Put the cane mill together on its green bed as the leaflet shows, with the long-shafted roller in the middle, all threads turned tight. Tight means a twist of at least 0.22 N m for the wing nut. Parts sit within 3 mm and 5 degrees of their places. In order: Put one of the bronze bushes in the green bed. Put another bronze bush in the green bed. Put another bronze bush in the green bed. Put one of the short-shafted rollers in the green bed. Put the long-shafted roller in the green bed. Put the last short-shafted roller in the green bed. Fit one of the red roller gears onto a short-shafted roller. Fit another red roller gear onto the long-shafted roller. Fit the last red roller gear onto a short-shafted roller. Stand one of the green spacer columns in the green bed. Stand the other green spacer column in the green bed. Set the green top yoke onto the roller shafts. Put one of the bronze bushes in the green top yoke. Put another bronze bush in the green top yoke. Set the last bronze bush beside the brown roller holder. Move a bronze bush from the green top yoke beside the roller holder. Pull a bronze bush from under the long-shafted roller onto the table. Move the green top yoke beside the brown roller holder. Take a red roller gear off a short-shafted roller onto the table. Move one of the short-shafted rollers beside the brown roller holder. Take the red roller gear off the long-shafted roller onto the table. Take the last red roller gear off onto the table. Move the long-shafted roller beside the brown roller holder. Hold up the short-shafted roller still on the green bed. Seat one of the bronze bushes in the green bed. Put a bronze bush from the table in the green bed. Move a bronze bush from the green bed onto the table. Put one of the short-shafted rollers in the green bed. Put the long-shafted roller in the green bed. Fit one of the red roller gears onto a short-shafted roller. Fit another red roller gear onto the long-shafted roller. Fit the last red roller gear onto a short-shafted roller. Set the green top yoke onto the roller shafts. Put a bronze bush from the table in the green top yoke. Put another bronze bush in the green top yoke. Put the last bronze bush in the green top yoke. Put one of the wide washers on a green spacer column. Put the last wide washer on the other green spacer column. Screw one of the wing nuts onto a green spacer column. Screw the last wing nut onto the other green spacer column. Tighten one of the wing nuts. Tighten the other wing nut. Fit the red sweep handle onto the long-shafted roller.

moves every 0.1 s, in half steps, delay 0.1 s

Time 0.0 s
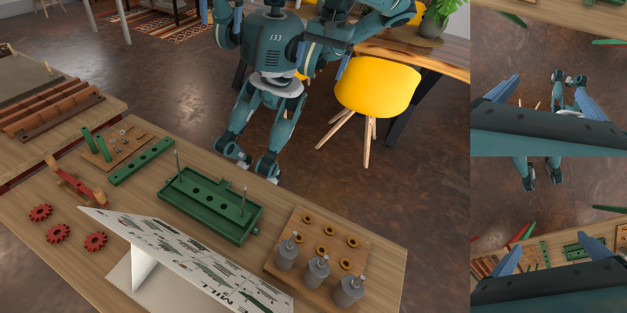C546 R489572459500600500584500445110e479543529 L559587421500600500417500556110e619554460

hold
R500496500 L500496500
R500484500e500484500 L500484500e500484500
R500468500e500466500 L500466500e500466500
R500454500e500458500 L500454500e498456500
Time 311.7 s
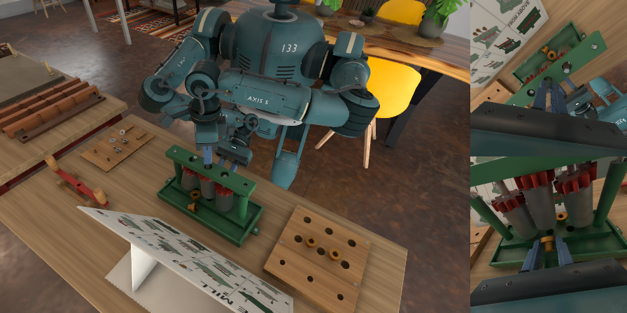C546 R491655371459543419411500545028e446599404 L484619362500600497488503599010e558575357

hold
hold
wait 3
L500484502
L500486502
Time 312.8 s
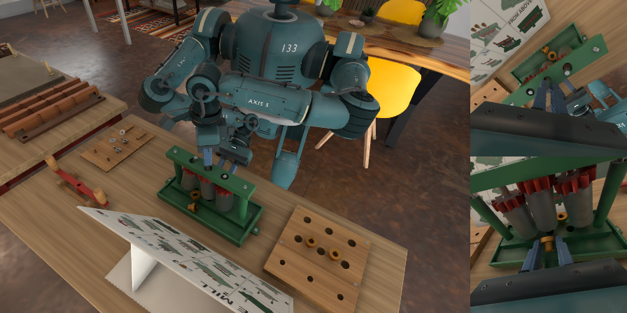C546 R491655371459543419411500545028e446599404 L484620362500600498486502599010e558575357

L500488502498514500500
L500490502498514500500
L500492502
L500494502
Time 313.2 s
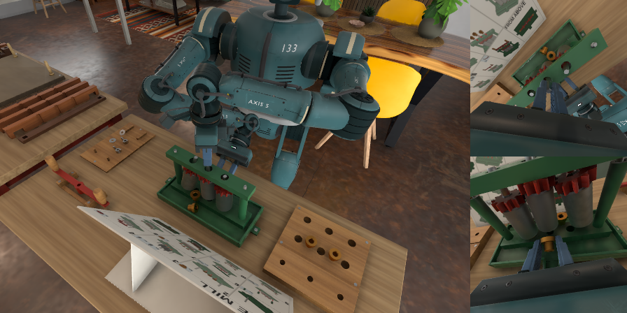C546 R491655371459543419411500545028e446599404 L484621362499600497496502600010e559576357

L500494502
L500496502
L502496502
L502500502e502494500
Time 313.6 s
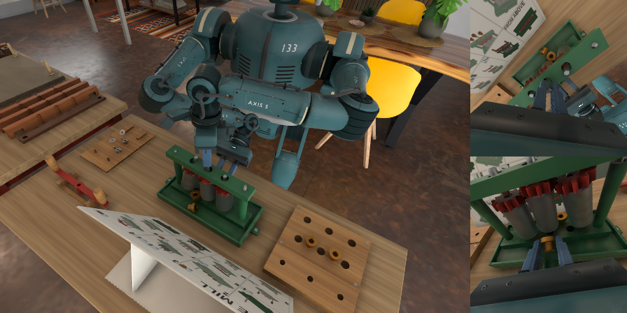C546 R491655371459543419411500545028e446599404 L483622362499600497496503600010e558576357

L502500502
hold
L502494502
L500486502
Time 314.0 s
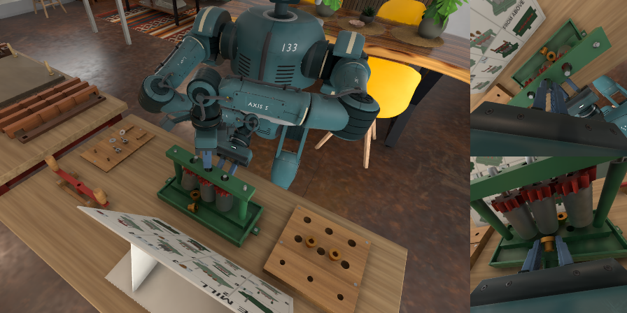C546 R491655371459543419411500545028e446599404 L483623362499600497496503600010e559576357

hold
hold
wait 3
L502492500
hold
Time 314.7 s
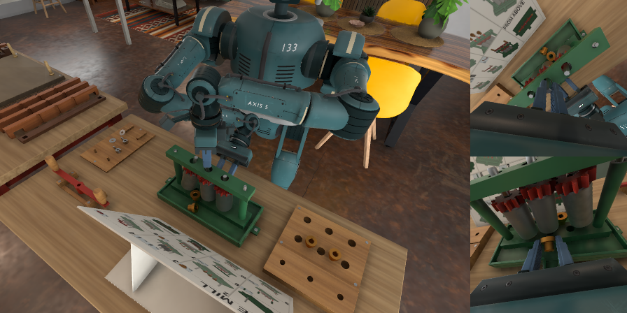C546 R491655371459543419411500545028e446599404 L483622362500600497496503600010e558576357

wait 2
L500494502
L500496502
L500498502
L502500500
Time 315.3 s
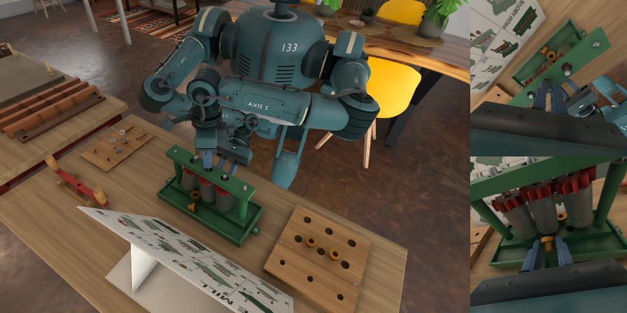C546 R491655371459543419411500545028e446599404 L483623362500600497496503600010e559576357

L502500502
L502500502
L500500502
L500500502
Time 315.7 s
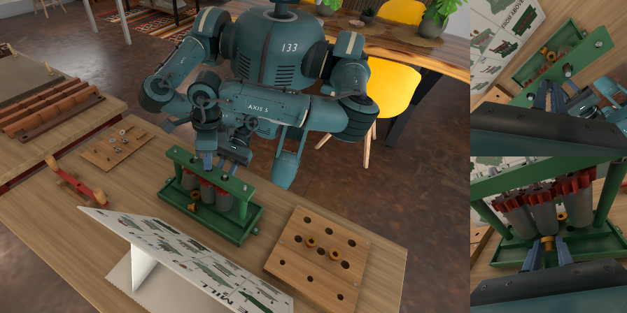C546 R491655371459543419411500545028e446599404 L484624362499600497496503600010e559577356

L500500502
L500500502
L502500502
L502502500
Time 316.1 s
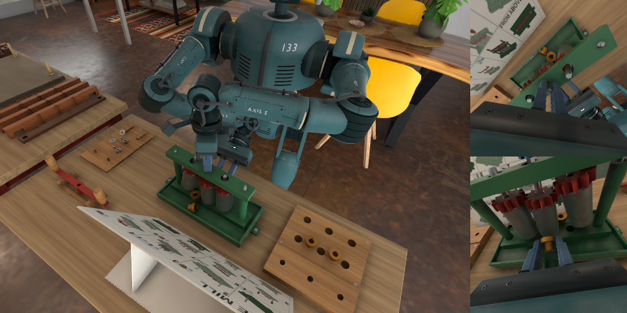C546 R491655371459543419411500545028e446599404 L483626362500600497496503600010e559578356

L502504500
hold
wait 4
L500492500
hold
